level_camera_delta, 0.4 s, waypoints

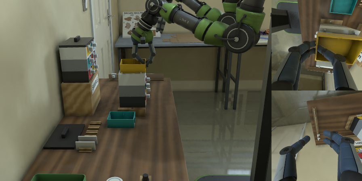R 123 246 1610, -24 97 1, -8 -1 -100, 35, tips 0 -27 146, 12 25 147, -12 25 147. L 31 321 1196, 9 99 5, -99 9 8, 0, tips 0 7 144, 12 -7 146, -12 -7 146. Base. Camera 542, -1 35 94, 100 3 0

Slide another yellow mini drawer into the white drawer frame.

R500500500500500500501t500500500i500500500m500500500 L500507501493500500500t500474483i500525485m500524486 B500500500
